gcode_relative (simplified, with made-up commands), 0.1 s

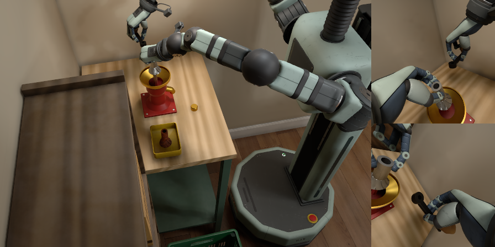R 604 -337 1037, 0 0 -100, 98 21 0, 9, tips 13 28 104, 19 49 106, 6 49 105, -8 36 47. L 570 -208 1042, -11 -50 -86, -96 26 -3, 17, tips 14 -24 104, 20 -54 105, 4 -53 105, -9 -36 47. Base. Camera 623 716 1833, -11 -61 -78, -98 20 -2

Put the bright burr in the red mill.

T1 G91 G1 X0.0 Y0.0 Z0.0 A0.0 B0.0 C0.0 S0.0
T2 G91 G1 X0.2 Y0.9 Z-12.2 A0.0 B0.0 C0.0 S2.0
